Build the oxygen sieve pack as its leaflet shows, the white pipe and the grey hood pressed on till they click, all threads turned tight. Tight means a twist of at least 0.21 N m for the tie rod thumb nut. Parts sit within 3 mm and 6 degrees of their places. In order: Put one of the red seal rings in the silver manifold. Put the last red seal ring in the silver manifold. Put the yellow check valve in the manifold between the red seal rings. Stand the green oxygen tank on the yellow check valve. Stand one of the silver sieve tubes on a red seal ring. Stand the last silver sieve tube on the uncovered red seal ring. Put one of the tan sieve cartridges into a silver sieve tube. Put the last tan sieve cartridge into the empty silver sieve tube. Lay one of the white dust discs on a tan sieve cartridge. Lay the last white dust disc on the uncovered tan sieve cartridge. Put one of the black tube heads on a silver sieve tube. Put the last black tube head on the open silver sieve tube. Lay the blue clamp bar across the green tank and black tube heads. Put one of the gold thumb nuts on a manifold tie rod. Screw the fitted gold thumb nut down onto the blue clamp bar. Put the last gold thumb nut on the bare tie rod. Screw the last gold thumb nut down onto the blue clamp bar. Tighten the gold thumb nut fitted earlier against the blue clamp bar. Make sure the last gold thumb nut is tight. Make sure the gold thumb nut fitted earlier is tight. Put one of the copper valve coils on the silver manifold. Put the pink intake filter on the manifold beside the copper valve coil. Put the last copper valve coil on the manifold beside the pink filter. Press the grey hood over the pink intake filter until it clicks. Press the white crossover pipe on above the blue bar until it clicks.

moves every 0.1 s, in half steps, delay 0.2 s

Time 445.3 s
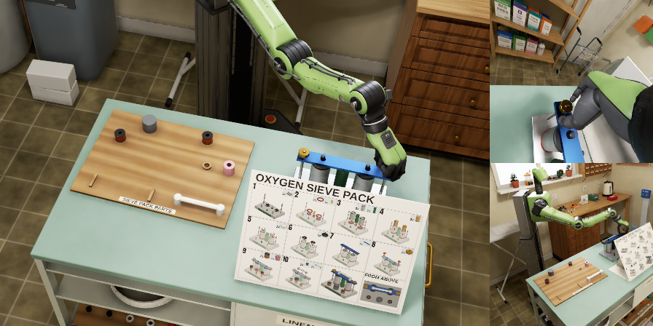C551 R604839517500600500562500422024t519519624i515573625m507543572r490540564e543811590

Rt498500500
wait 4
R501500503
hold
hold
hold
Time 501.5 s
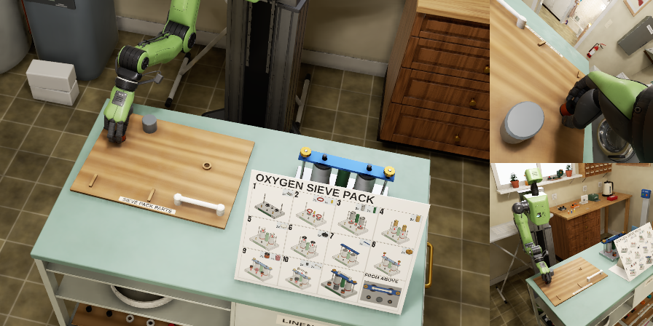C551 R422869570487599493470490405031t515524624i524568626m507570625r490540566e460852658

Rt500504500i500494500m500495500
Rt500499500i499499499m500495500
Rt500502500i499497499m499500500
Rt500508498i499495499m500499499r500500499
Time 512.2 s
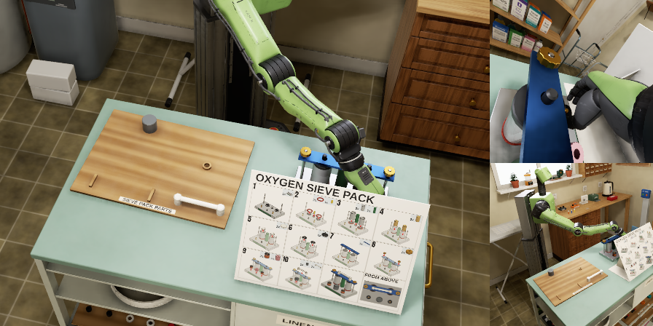C551 R592855501501599489568491427037t515521624i523573626m507572625r490540566e532819583

R465432550504500501500
R457438558506502500500
R452442565510502502500
R448448572512504503500
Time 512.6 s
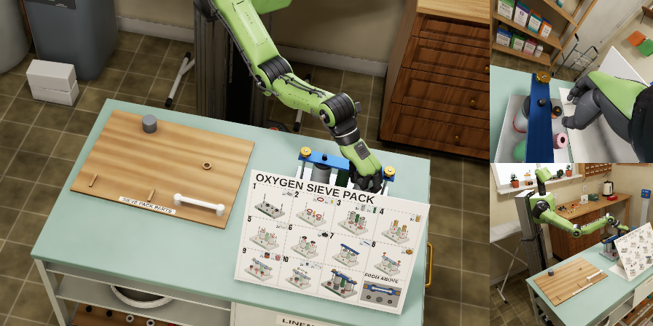C551 R585838510502599490569492428037t515521624i523573626m507572625r490540566e531825586

R443456576512504503500
R439466581510504502500
R444482575508504501500
R456506562
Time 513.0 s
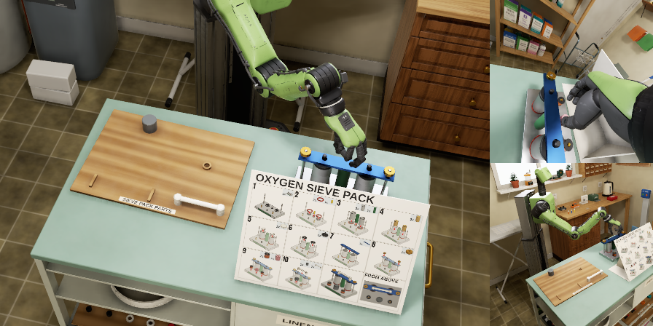C551 R574828525501600496567497426037t515521624i523573626m507572625r490540566e529830590

R471518540506500502500
hold
R497504503
hold
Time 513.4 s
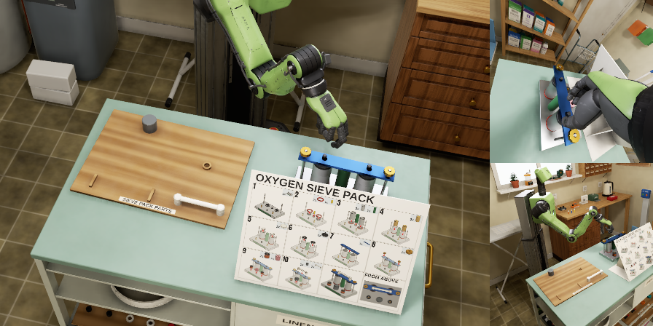C551 R565828537501600500566499425037t515521624i523573626m507572625r490540566e526835595

hold
R500500500500500500500 B500500497
B500500487
B500500472
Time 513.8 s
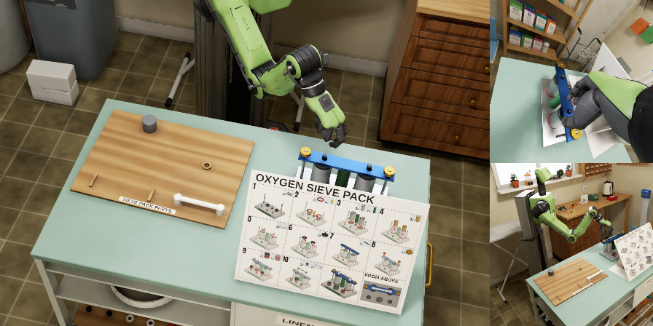C551 R565829537500600500566500425037t515521624i523573626m507572625r490540566e526835595

R498500499 B500500457
B500500444
R496500500 B500500435
B500500428
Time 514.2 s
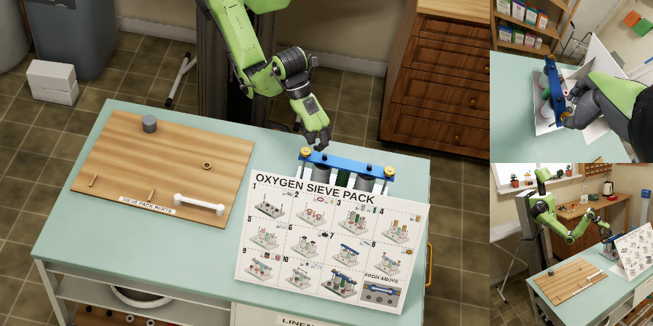C551 R549829532500600500557500418037t515521624i523573626m507572625r490540566e517835594

B500500425
B500500424
B500500427
B500500433
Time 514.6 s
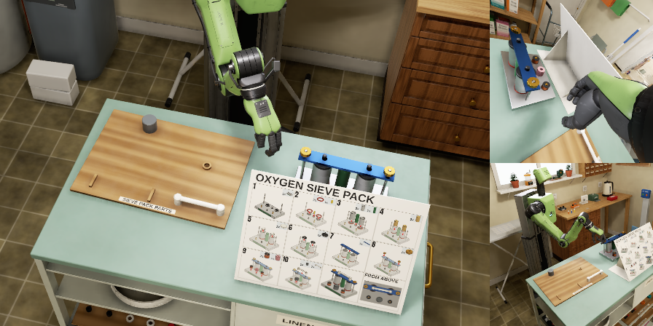C551 R517829529500600500538500407037t515521624i523573626m507572625r490540566e499835596

R500498500500500500500 B500500442
B500500454
R501500498 B500500468
R503500499 B500500482
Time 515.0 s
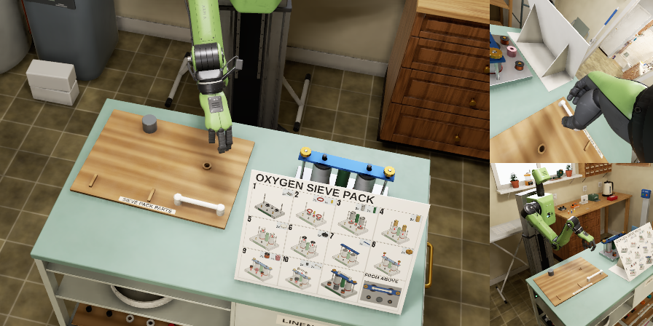C551 R491829532500600500521500402037t515521624i523573626m507572625r490540566e486835601

R503500499 B498500490
R503500499 B493500482
B486500465
R496498505 B480501448
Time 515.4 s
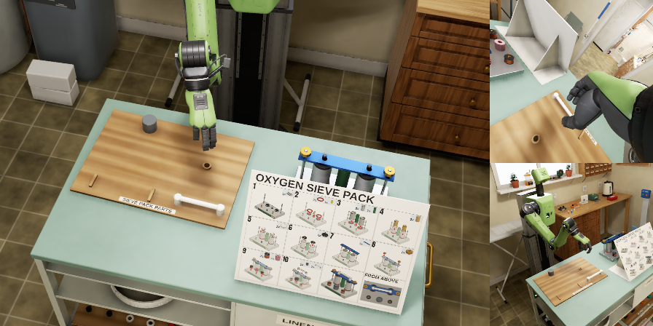C551 R485829533500600500516500401037t515521624i523573626m507572625r490540566e482835604

B476501439
B476501440
B480501450
R503500497 B487501465
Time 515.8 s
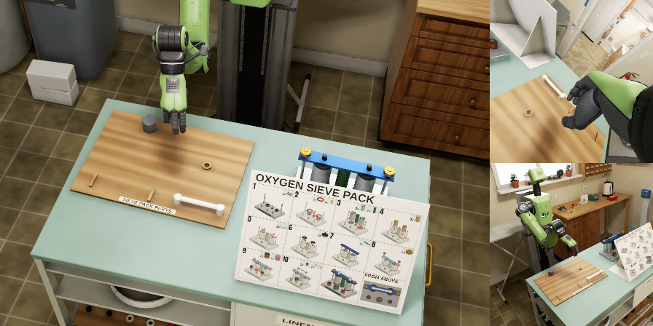C551 R463829551500600500500500400037t515521624i523573626m507572625r490540566e472835620

B494500485
R502502494
hold
R501500498
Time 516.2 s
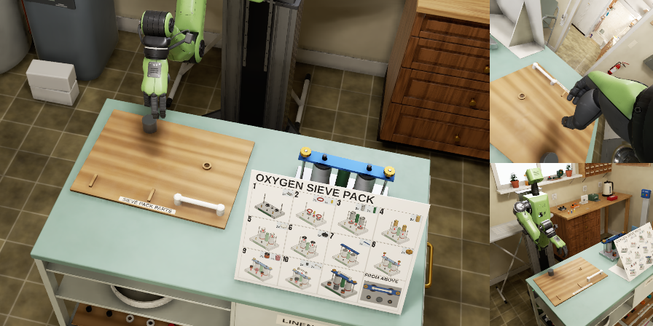C551 R455829558500600500493500400037t515521624i523573626m507572625r490540566e469835626

hold
hold
hold
hold
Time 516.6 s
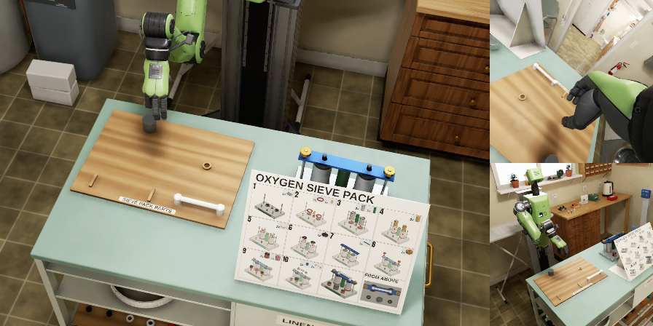C551 R456829558500600500494500400037t515521624i523573626m507572625r490540566e469835626

R492512514499502502500t500492500i500508500m500508500
R483528532501506503500
R476548544502506505500t500494500
R472562547501502509500
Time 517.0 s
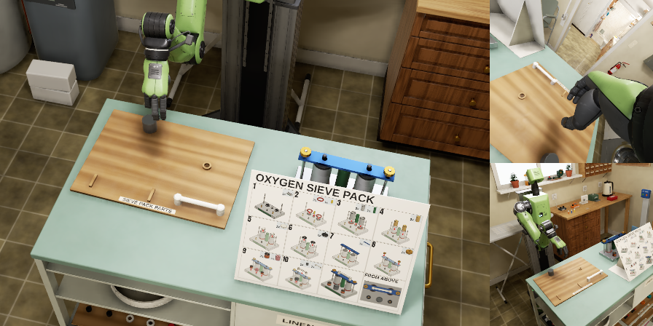C551 R454831560499600500492500400048t515515624i523579626m507578625r490540566e468838629

R472572547500500511500
R474574548502500512500
R472572549502502512500
R472568547500504511500
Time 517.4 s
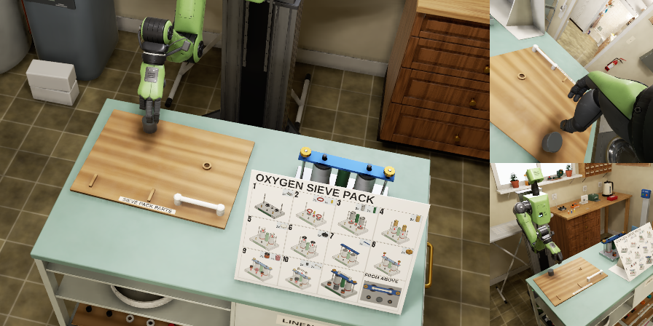C551 R448845570492600501491500400052t515513624i523580626m507580625r490540566e467848643

R477552542501506507500
R480534535500508504500
R487516521
hold
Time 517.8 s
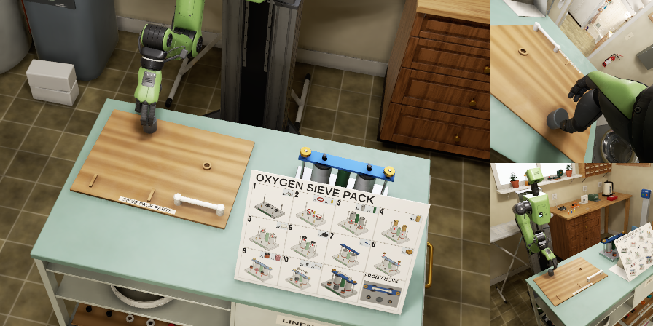C551 R443857579487599501487500401052t515513624i523580626m507580625r490540566e465854657

hold
hold
R500518500
R500534500
R502540501
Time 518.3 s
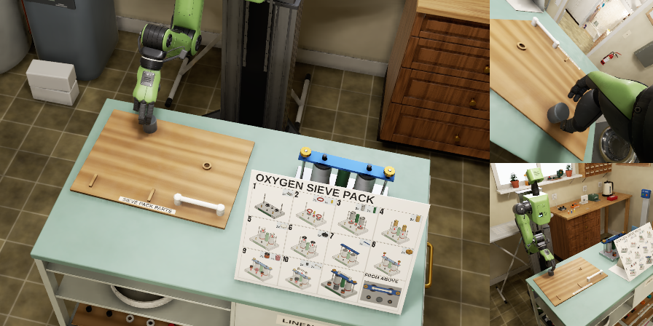C551 R442857580486599501486499401052t515513624i523580626m507580625r490540566e465855659

R503536499
R500522500
R500508500
hold
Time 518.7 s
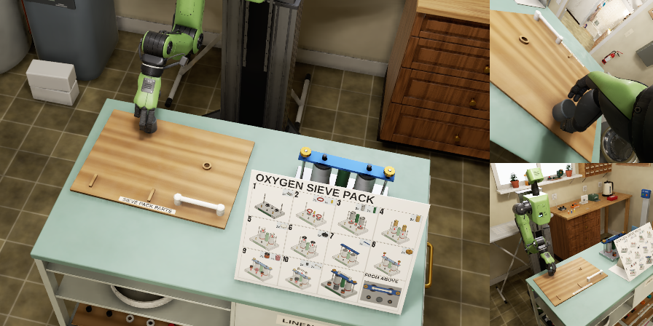C551 R443865580486599502486500401052t515513624i523580626m507580625r490540566e466856663

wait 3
Rt500506500i500495500m500495500
hold
Rt500505500i500495500m500495500
Rt500504500i500494500m500495500
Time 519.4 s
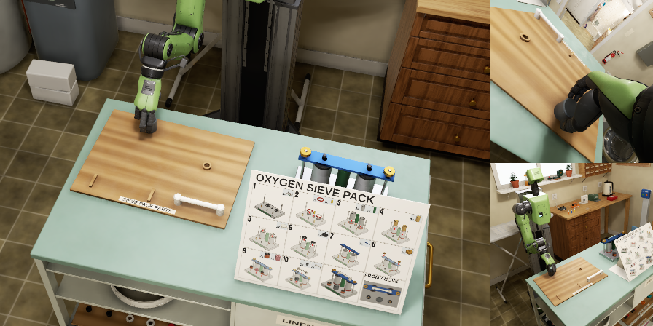C551 R443866580486599502486500401047t515516624i523578626m507577625r490540566e466856663

Rt500504500i500494500m500495500
Rt500501500i500499500m500495500
Ri500498500m499500500
Rt501509498i500495499m500498499r500500499
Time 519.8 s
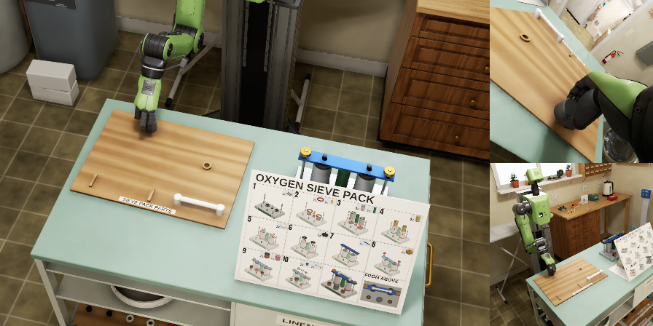C551 R443866580486599501486500401038t515519625i524573626m507572625r490540566e466856663

Rt501517497i499491498m500494498r500500497
Rt501518496i499490498m500492498
Rt501518496i499489498m500491498r500500497
Rt502519496r500500497
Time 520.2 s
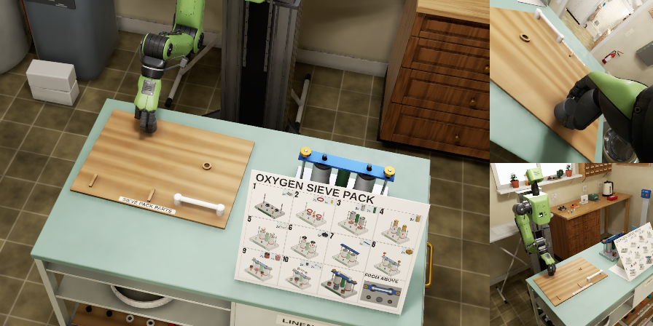C551 R443866580486599501486500401036t515521624i524572626m506571625r490540563e466856663

Rr500500497
Ri498489497m499492497r500500497
Rt502520495r500501497
R500490500t502521495i498488497m500491497r500501497
R500470500
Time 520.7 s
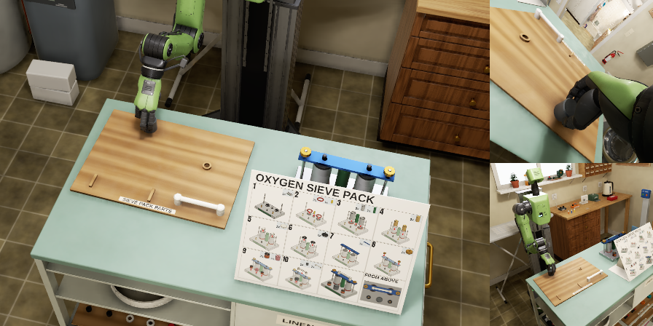C551 R443866580486599501486500401035t515521624i524571626m506570625r490540559e466856663

R501466498
R501480498r500501499
hold
hold
